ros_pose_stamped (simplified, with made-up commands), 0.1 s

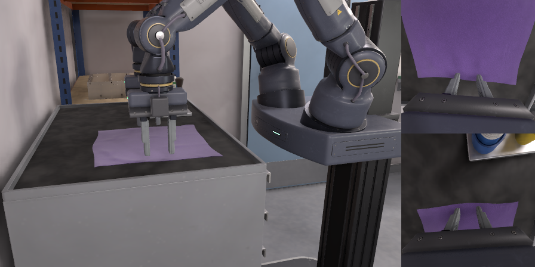R 532 8 983, 0 -1 -100, -100 2 0, 38. L 537 238 984, 0 0 -100, -100 2 0, 39. Base. Camera 625 897 1216, -25 -92 -29, -97 26 0
right_pose: {position: {x: 0.5324, y: 0.0076, z: 0.9832}, orientation: {x: 0.699, y: -0.716, z: 0.002, w: 0.002}}
right_gripper: {position: 0.0381}
left_pose: {position: {x: 0.5373, y: 0.2381, z: 0.9835}, orientation: {x: 0.700, y: -0.714, z: -0.001, w: 0.001}}
left_gripper: {position: 0.0388}
base: {forward: 0.0000, left: 0.0000, turn_left: 0.000}

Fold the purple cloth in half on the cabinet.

right_pose: {position: {x: 0.5323, y: 0.0074, z: 0.9754}, orientation: {x: 0.698, y: -0.716, z: 0.002, w: 0.001}}
left_pose: {position: {x: 0.5363, y: 0.2382, z: 0.9746}, orientation: {x: 0.700, y: -0.714, z: -0.001, w: 0.001}}
base: {forward: -0.0001, left: 0.0001, turn_left: 0.000}
